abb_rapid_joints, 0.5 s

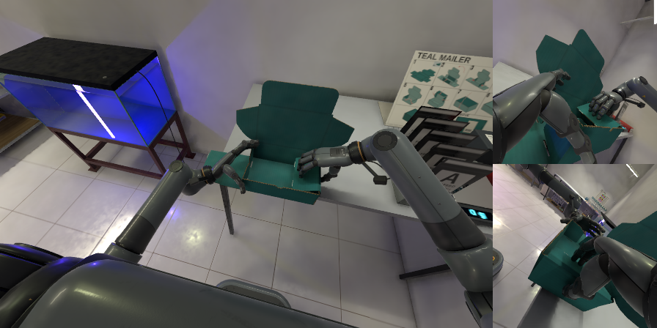R joints 24 43 -24 106 90 -75 -53, 512 -113 850, 0 21 -98, 0 98 21, 55, tips 17 11 124, 27 82 124, 6 83 125, -16 82 121. L joints -7 23 -6 105 118 -47 -24, 489 81 866, -1 -99 -13, -91 6 -40, 96, tips 17 37 106, 32 -130 107, 6 -131 108, -20 -130 104. Torso joints 621. Base. Camera 121 18 1369, 59 14 -79, 23 -97 0
T_ROB_R: MoveAbsJ [23.9,43.4,-23.5,106.0,90.1,-75.2,-53.0], vmax, fine, tool0;
T_ROB_R: g_MoveTo 54.5;
T_ROB_R: Set_thumb [16.6,11.2,123.7];
T_ROB_R: Set_index [26.7,81.6,124.4];
T_ROB_R: Set_middle [5.6,82.7,124.7];
T_ROB_R: Set_ring [-15.7,82.1,121.2];
T_ROB_L: MoveAbsJ [-7.4,22.6,-6.1,105.2,117.8,-47.3,-24.4], vmax, fine, tool0;
T_ROB_L: g_MoveTo 96.0;
T_ROB_L: Set_thumb [16.9,36.7,106.3];
T_ROB_L: Set_index [31.8,-129.5,106.5];
T_ROB_L: Set_middle [5.6,-130.7,108.0];
T_ROB_L: Set_ring [-20.4,-130.2,104.5];
Set_torso [621.1];
Set_base [0.0,0.0,0.0];

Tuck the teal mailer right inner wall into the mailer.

T_ROB_R: MoveAbsJ [24.0,44.1,-27.7,107.8,81.3,-72.3,-53.9], vmax, fine, tool0;
T_ROB_R: g_MoveTo 42.2;
T_ROB_R: Set_thumb [16.9,19.7,123.4];
T_ROB_R: Set_index [26.7,76.2,124.8];
T_ROB_R: Set_middle [5.6,79.0,124.7];
T_ROB_R: Set_ring [-15.4,74.9,121.3];
T_ROB_L: MoveAbsJ [-7.3,23.0,-6.7,104.7,117.4,-46.5,-22.4], vmax, fine, tool0;
T_ROB_L: g_MoveTo 95.8;
T_ROB_L: Set_thumb [16.5,35.9,106.2];
T_ROB_L: Set_index [31.4,-129.6,106.4];
T_ROB_L: Set_middle [5.6,-129.9,108.0];
T_ROB_L: Set_ring [-20.5,-127.5,106.0];
